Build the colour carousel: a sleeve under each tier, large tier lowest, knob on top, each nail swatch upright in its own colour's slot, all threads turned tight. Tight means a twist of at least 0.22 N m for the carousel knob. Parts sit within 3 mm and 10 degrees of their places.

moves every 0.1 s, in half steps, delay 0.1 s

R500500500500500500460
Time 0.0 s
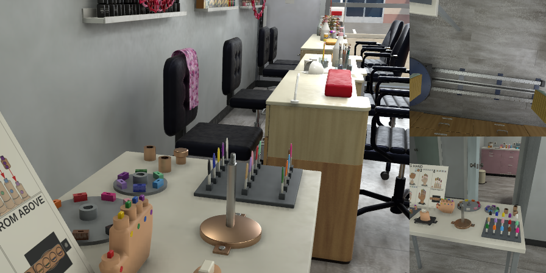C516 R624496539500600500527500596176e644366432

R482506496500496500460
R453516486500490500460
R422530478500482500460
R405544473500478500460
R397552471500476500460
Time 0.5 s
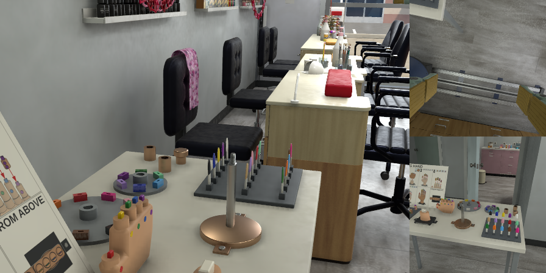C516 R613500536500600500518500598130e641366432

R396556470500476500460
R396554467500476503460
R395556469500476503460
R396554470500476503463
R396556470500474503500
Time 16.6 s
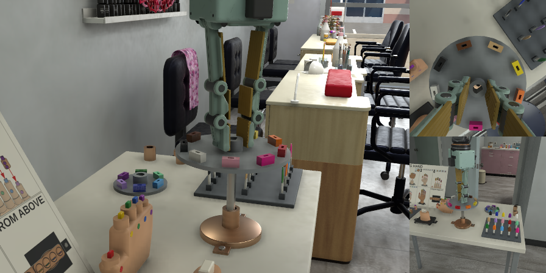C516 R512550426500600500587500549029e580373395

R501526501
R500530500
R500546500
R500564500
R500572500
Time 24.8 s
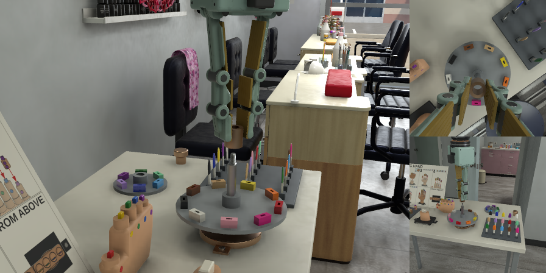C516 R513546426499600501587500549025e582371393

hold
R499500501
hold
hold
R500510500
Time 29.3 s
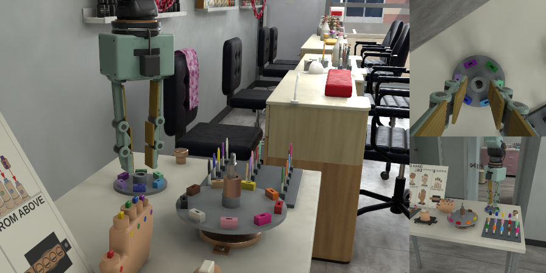C516 R469577475500600500582500557039e546415428

R500538503
R501518501500500500461
hold
hold
hold
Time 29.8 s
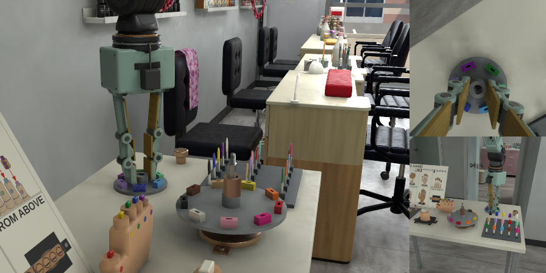C516 R470583475500600500582500557029e544419430

R501496499500498500500
R505468491500490500500
R515438481500478500500
R537422458500456500500
R556428435500434500500
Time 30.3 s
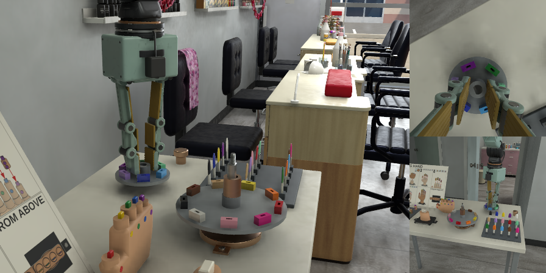C516 R472575473499600501575500566029e546414427

R570432421499424499500
R573432418498420496500
R573434418497420494500
R572434416498420493500
R572432419497420494500
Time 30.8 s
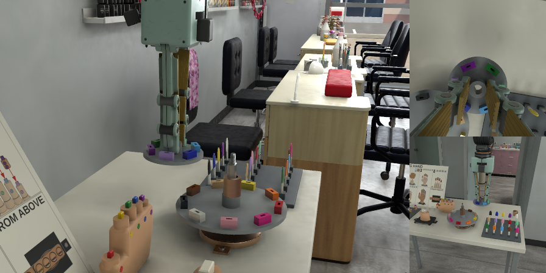C516 R489558452497600502515499599029e562391413

R570434418497420494500
R573440418497422494500
R573450418497422494500
R563478428497432494500
R547508445497446494500
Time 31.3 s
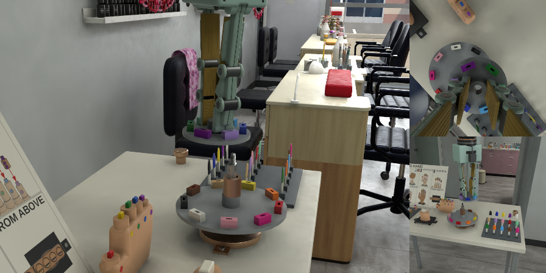C516 R508543431497600502447497585029e580373397

R525524471497466494500
R510520490496480496500
R501510499497492497500
R500504500
hold
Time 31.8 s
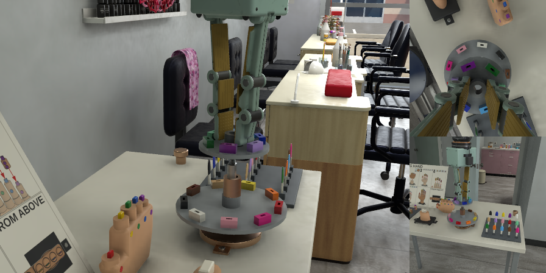C516 R513547426500600500429500571029e581372394

hold
R500510500
R500520500
R499528499
R500528500
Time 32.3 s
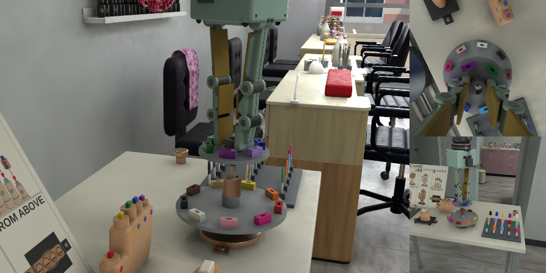C516 R513550426500600500430500571029e580373395

R500528500500500503500
R500526500
R500524500
R500522500
R499518501
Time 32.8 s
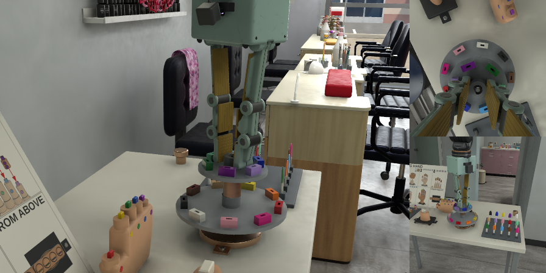C516 R513557426499600500430499571029e576376397

R500510500
R500504500
hold
hold
R500502500500500500510
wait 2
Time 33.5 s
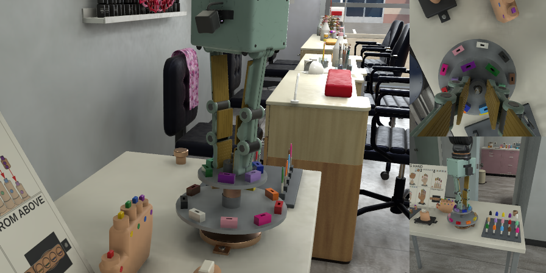C516 R512559426499600500430499571029e574377398

hold
hold
hold
R500482500500498500500
R500448503500492500500
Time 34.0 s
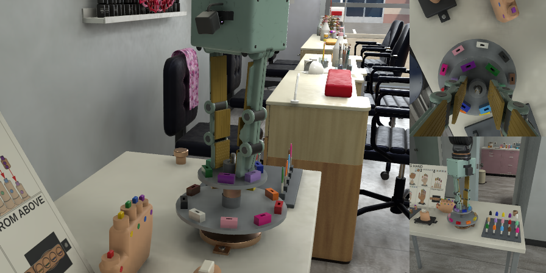C516 R512559426499600500430499571039e574377398

R496418516500480500509
R488410541500466500500
R479442571500458497500
R471492597500456497500
R464536613500456497500
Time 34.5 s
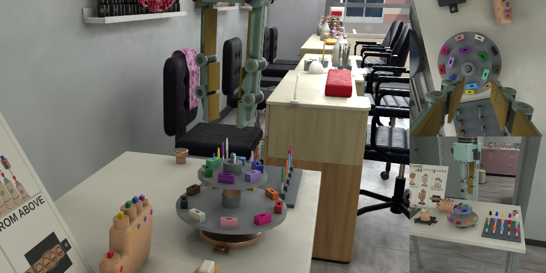C516 R510542436499600500414499551048e583371397

R466552617501456499500
R467550615501456501500
R466550614503456503500
R466552617504456501500
R467552615506456503500
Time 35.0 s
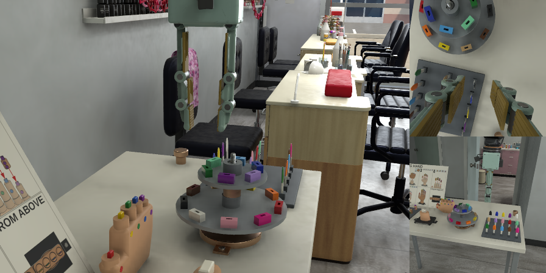C516 R501554465501600498401501513048e572385417

R467552615504458504500
R467552615504458504500
R467552615506456503500
R467552615506456503500
R470550607506460503500
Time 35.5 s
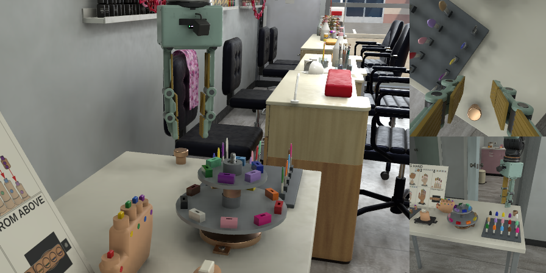C516 R493566493501600498403501474048e563404436

R474544591504466504500
R482532563504474504500
R491524533506486503500
R496516513506494503500
hold
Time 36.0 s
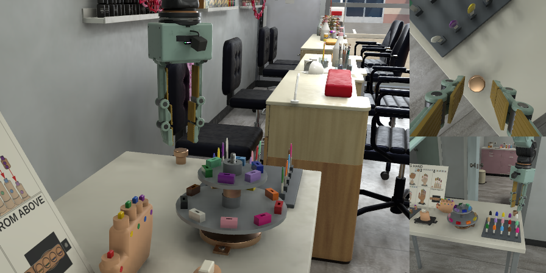C516 R488574510501600499412500453048e558419449

R501504501
hold
hold
R500526500
R501548499
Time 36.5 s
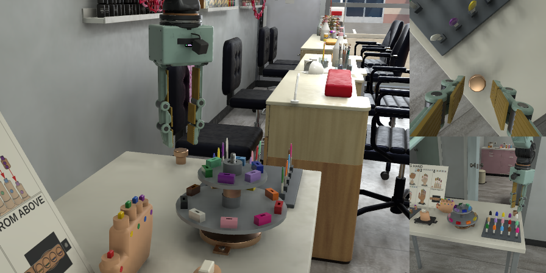C516 R488575510500600500412500453048e558418448

R501548499
R500520500
hold
R500502500500500500460
R501502499500500500460
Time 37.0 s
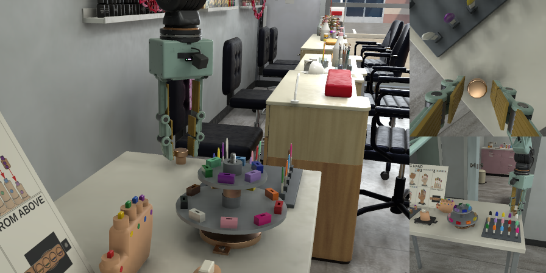C516 R488582510500600500412500453048e556422450

R500500500500500500460
R500500500500500500460
R500500500500500500466
hold
R501496499
R501472493500498500500
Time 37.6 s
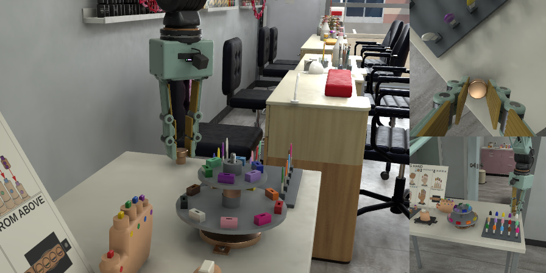C516 R488582510500600500412500453032e556422450

R505446480500496500500
R516436449500492500500
R525448416499488499500
R530456396499486499500
R530456393497484497500
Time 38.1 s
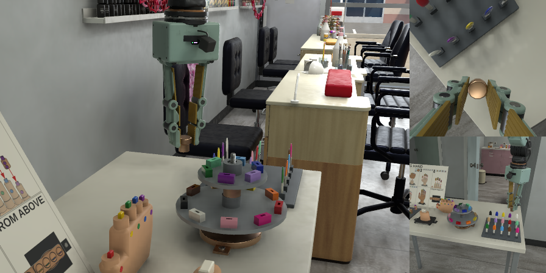C516 R491572501499600501415499448032e560410442

R531458395497484497500
R530460396496484496500
R530460396496486496500
R530458396496486496500
R530458396496486496500
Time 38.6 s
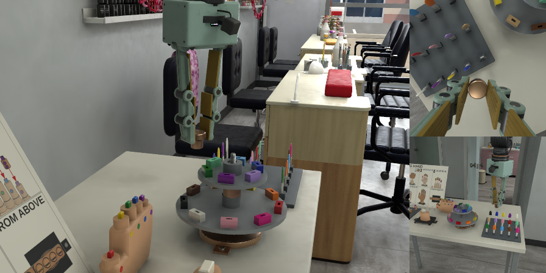C516 R499561473498600502423500437032e567392424

R529458397496484496500
R530460396496484496500
R530460396494484497500
R530458396496486499500
R530460399497486497500
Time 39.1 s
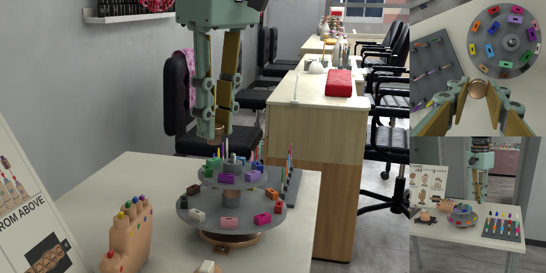C516 R507551447499600502432501427032e576378406

R526474412496488496500
R521488429496490496500
R512504459494492497500
R504510482
hold
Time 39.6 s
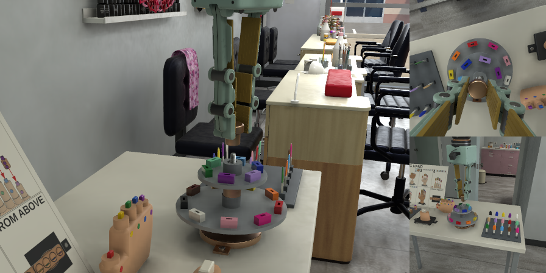C516 R513545426499600502440501420032e583371393

hold
R500498500
hold
R500502500
R500506500
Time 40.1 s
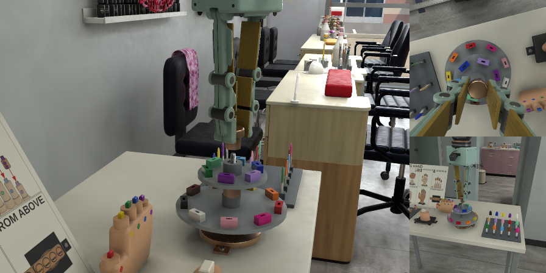C516 R513546426500600500440500420032e582371394

R500510500
R500512500
R500512500
R500514500
R500512500
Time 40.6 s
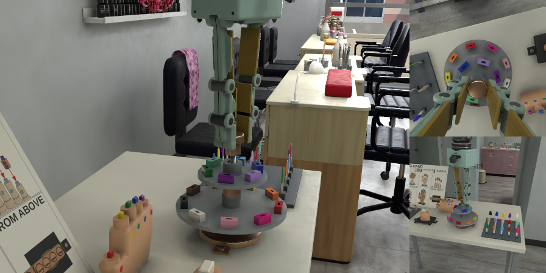C516 R513549426500600500440500420032e580372395

R500510500
R500506500
hold
R499502501
hold
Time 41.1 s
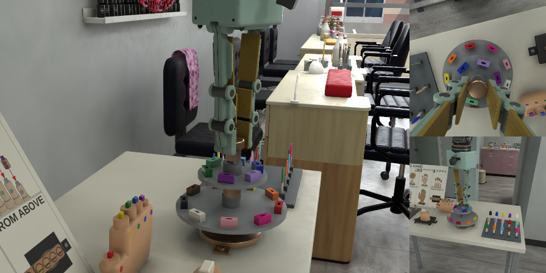C516 R513551426500600500440500420032e579373395

hold
R499502501500534500500
R499502501500568500500
R499502501500586500500
R499502501500586500500
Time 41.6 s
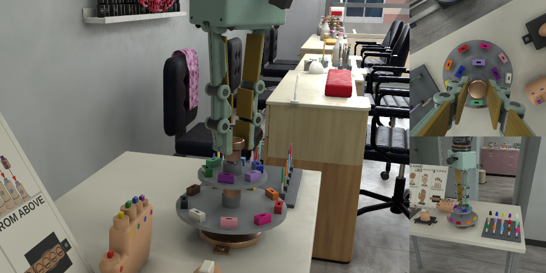C516 R513551426500600500419500442032e579373396

R499502501500586500500
R499502501500586500500
R499502501500586500500
R499502501500586500500
R499502501500588500500
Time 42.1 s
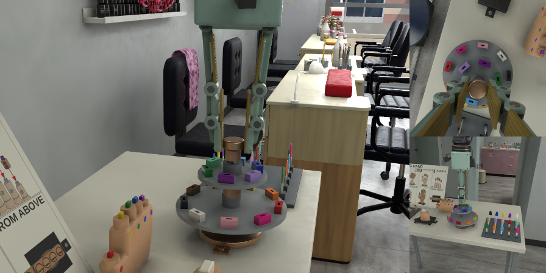C516 R513551426500600500401500515032e579373396

R499502501500588500500
R499502501500586500500
R499502501500586500500
R499502501500586500500
R499502501500588500500
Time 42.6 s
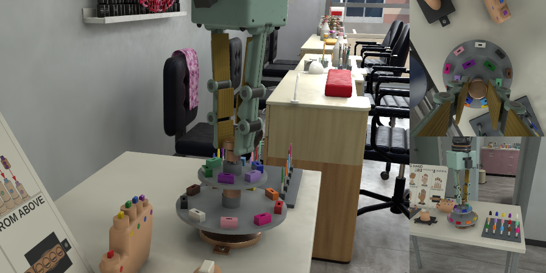C516 R513551426500600500440500580032e579373395

R499502501500588500500
R499502501500586500500
R499502501500586500500
R499502501500586500500
R499502501500586500500
